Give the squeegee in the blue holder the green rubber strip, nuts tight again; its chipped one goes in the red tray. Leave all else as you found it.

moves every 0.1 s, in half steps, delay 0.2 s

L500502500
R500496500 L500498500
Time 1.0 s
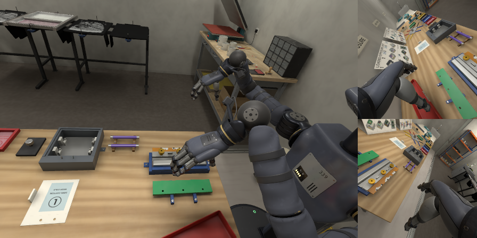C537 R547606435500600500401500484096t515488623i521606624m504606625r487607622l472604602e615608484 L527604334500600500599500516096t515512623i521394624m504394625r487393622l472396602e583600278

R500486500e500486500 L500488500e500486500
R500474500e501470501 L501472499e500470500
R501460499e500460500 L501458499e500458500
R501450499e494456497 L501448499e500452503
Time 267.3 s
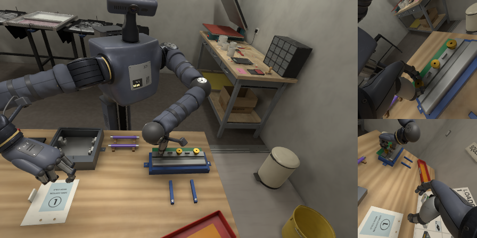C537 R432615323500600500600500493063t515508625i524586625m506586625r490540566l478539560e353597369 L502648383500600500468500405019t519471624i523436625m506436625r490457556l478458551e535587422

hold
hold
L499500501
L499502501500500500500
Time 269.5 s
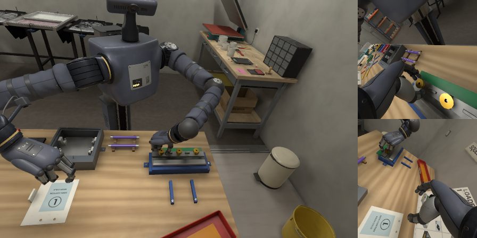C537 R432615323500600500600500493063t515508625i524586625m506586625r490540566l478539560e352597369 L502647383500600501596500472034t516478624i523429625m507429625r490460565l479461559e559594442

L499508501t500489500
L499508499500496500500t500498499i500500499m500501499l500500499
L501506499499504499500t501494498i500499499m499500498r500499498l501500498
L503506500497528500500t501490497i499500499m499501498r500500497l501500497
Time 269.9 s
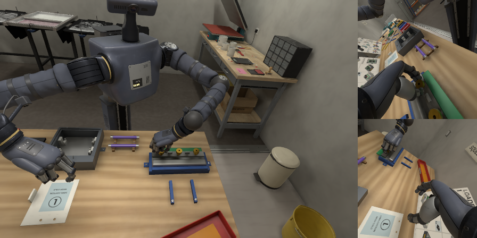C537 R432615323500600500600500493063t515508625i524586625m506586625r490540566l478539560e352597369 L502648384499600501600501501021t515472625i524437626m507436626r490460566l478461560e564594449

L501504501499550501500i499503499r500500497
L497502500500540500500t500492498i499506499m500505499r500500497l501500497e478498471
L497502500500518500500m500506498r500500497
Lt497492498r500500497l501499498
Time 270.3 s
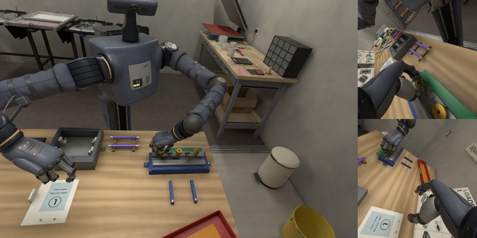C537 R432615323500600500600500493063t515508625i524586625m506586625r490540566l478539560e352597369 L502648384499600500598501480020t517470624i523435625m506435625r490460563l479461557e561595445

Li500504499m500504499r500500497l500500498
L500502500500506500500l500500498
L499502499501538499500t497491498r500499497l500500498
L499502499499568499500
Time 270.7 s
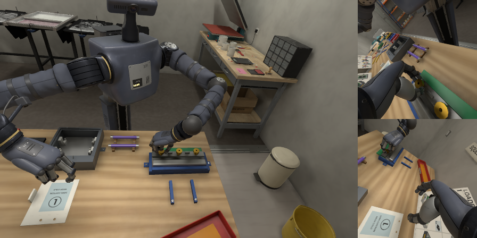C537 R432615323500600500600500493063t515508625i524586625m506586625r490540566l478539560e352597369 L502648384499600500597501476020t517471624i523436625m506436625r490460559l479461554e560595444

L499502499500554500500
L499502499500522500500t494492497r500499499l500499499
L499502499t491492498
Le498492496
